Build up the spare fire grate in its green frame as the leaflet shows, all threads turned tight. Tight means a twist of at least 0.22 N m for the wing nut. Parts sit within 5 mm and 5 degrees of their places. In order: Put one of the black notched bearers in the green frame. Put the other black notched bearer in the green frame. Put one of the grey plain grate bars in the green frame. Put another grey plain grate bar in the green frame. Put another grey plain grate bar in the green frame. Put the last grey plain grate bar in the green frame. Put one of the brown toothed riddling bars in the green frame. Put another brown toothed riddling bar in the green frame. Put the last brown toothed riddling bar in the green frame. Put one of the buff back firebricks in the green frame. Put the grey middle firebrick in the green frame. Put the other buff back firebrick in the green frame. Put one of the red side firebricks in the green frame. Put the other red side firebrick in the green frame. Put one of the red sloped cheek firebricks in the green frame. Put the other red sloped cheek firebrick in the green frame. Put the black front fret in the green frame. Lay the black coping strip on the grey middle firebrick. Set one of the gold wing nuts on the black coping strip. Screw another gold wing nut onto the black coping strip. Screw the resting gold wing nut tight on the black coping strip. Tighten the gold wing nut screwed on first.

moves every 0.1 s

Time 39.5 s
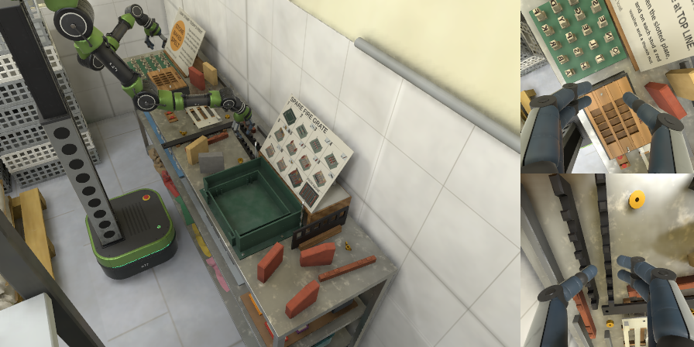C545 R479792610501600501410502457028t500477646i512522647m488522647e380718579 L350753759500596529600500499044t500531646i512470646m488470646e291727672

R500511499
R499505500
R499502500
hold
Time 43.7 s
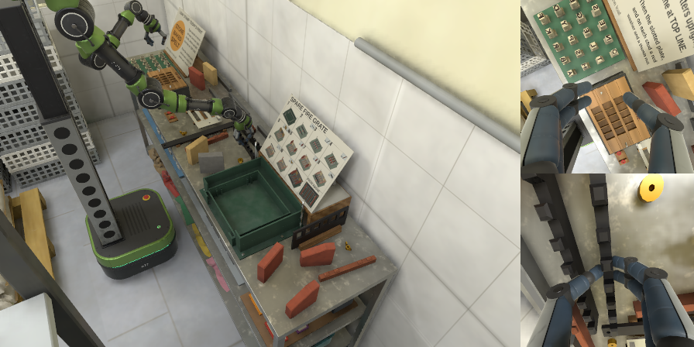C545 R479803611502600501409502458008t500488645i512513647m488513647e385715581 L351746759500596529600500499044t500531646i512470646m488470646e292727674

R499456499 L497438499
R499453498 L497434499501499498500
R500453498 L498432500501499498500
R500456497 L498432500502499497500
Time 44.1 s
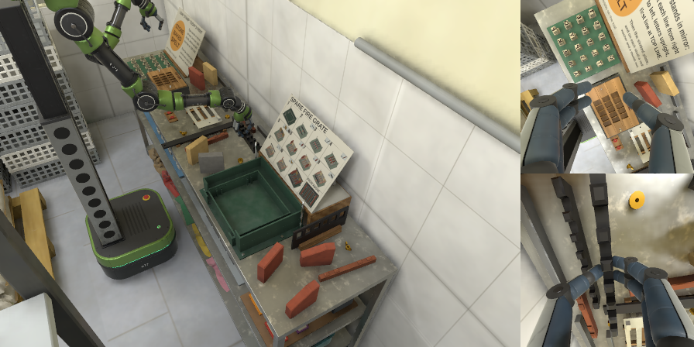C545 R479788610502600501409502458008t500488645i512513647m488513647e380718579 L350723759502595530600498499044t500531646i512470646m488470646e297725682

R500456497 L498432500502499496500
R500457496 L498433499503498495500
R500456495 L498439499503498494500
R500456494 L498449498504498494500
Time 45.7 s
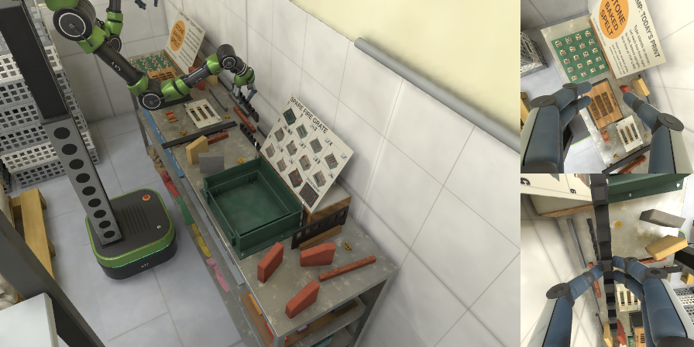C545 R482735599501600501409501458008t500488645i512513647m488513647e388714576 L350695759511592537599488502044t500531646i512470646m488470646e305719698

R503456482
R503456481499500501500
R503456480
R504456478
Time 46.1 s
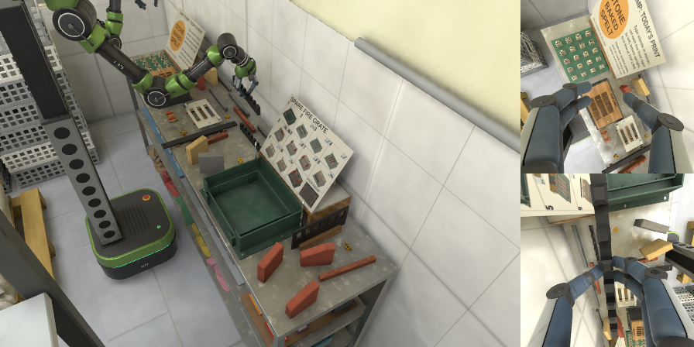C545 R484722592500600500409500458008t500488645i512513647m488513647e394710575 L350695759511592537599488502044t500531646i512470646m488470646e305719698

R504456475
R505456474500500501500
R505456471
R506456470
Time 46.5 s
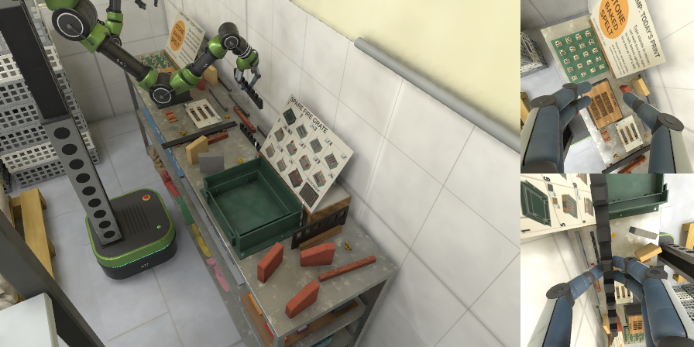C545 R486708584499600500409499457008t500488645i512513647m488513647e402704572 L350695759511592537599488502044t500531646i512470646m488470646e305719698

R506456466499500501500
R507457464
R507461462499500501500
R507467463
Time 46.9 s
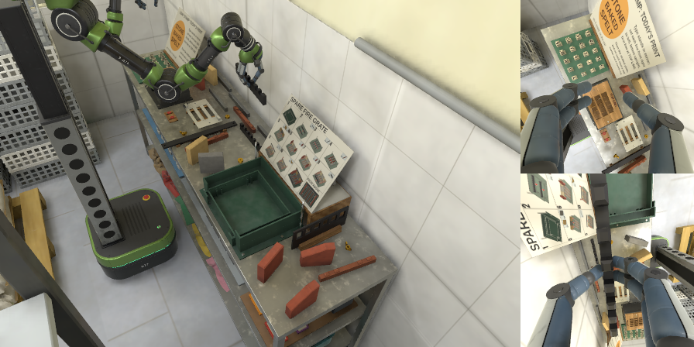C545 R490693570498600499409498458008t500488645i512513647m488513647e410696566 L350695759511592537599488502044t500531646i512470646m488470646e305719698

R505478470500499501500
R503488479
R500494489
R499496495499500500500
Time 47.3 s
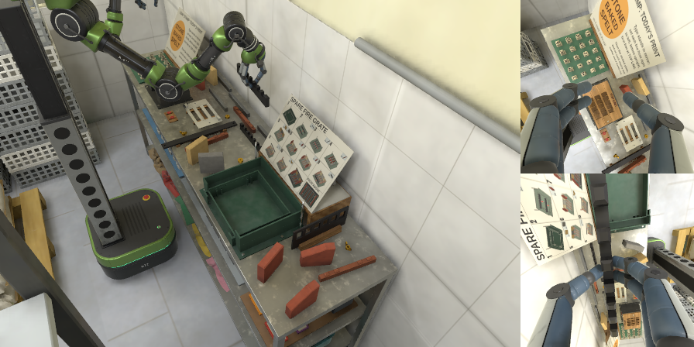C545 R491690563497600499410497457008t500488645i512513647m488513647e413692561 L351695758511592537599488502044t500531646i512470646m488470646e305719698

hold
hold
Rt500519491i500481492
R497495501
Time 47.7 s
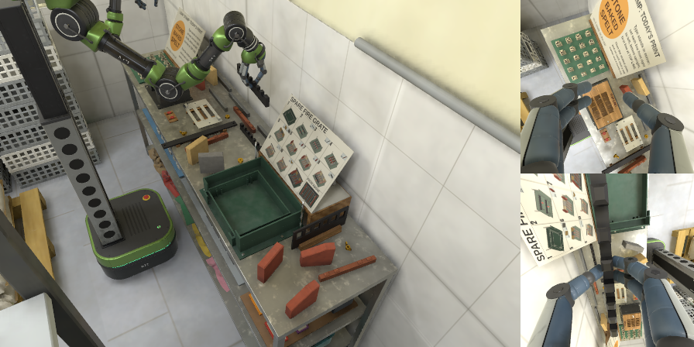C545 R491690563497600499410496457008t500488645i512513647m488513647e414692561 L351695759511592537599488502044t500531646i512470646m488470646e305719698

hold
R496495501
R496495501 L496500501
hold
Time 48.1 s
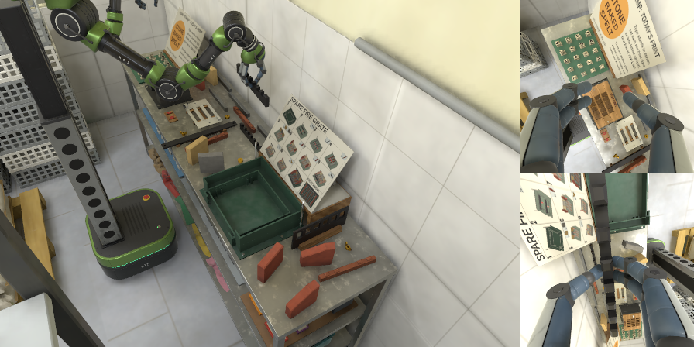C545 R491690563497600499410496457008t500488645i512513647m488513647e413692561 L350695759511592537599488502044t500531646i512470646m488470646e305719698

R496496501
hold
hold
hold
L498501501
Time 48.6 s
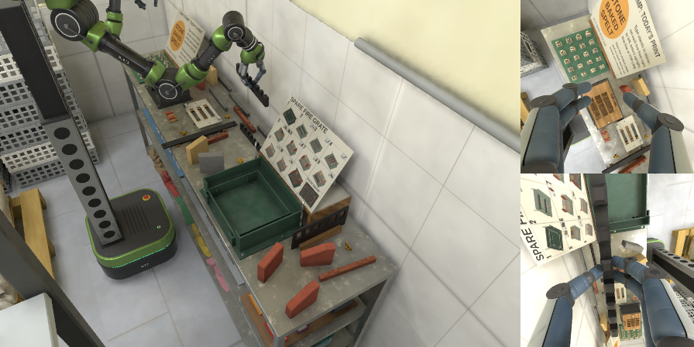C545 R491690563497600499410496457008t500488645i512513647m488513647e413693561 L350695759511592537599488502044t500531646i512470646m488470646e305719698

R498499501e502501501 L498504501e501504500
R498505501e502507501 L498509501e501509500
R498512501e502514501 L497515500e501516501
R498517500e502519500 L498521500e501521501
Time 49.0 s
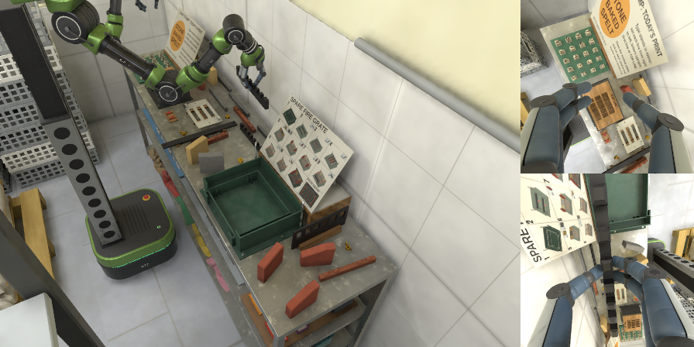C545 R491694563497600499410496457008t500488645i512513647m488513647e413695562 L350699759511592537599488502044t500531646i512470646m488470646e305722698

R498522500e501524500 L498526500e500526499
R498527500e500527501 L498531501e498528496
R497526501e500526501 L497530501e499528497
R497525501e500526501 L497529501e499527498
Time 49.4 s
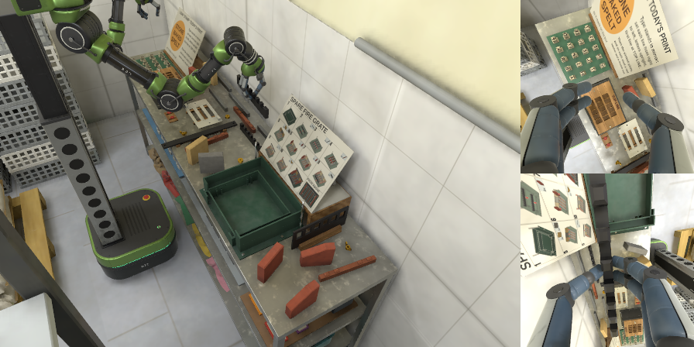C545 R491704563497600499410496457008t500488645i512513647m488513647e413704562 L350709759511592537599488502044t500531646i512470646m488470646e304731697

R497522501e502524501 L497526500e500526499
R498521500e502523500 L498525500e501525500
R498521500e502523500 L498525500e501525500
R498520500e503523500 L498524500e501525501
